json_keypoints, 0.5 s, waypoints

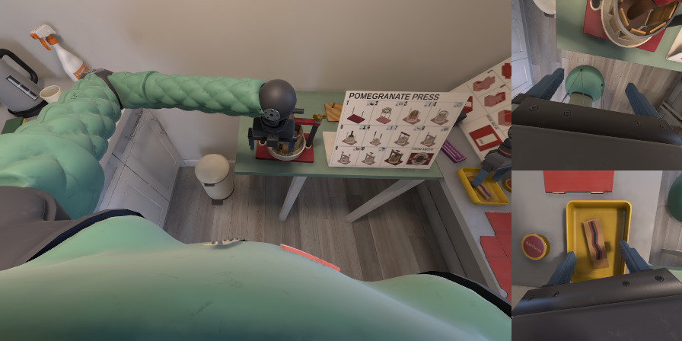R 609 -798 46, -35 -15 -93, -39 92 0, 78. L 496 29 205, 10 1 -99, 11 -99 0, 110. Base. Camera 128 6 716, 47 9 -88, 19 -98 -1
{"right": {"points": [650.5, -780.0, 157.3, 628.2, -843.4, 46.4, 589.6, -753.5, 46.0]}, "left": {"points": [483.6, 27.5, 324.4, 502.9, -35.9, 205.0, 489.1, 93.4, 205.0]}, "base": [0.0, 0.0, 0.000]}

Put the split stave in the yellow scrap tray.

{"right": {"points": [649.9, -780.3, 237.5, 634.6, -858.0, 126.4, 583.3, -738.9, 125.9]}, "left": {"points": [483.7, 27.5, 324.4, 503.4, -35.6, 205.0, 489.2, 93.6, 205.1]}, "base": [0.1, 0.2, 0.000]}
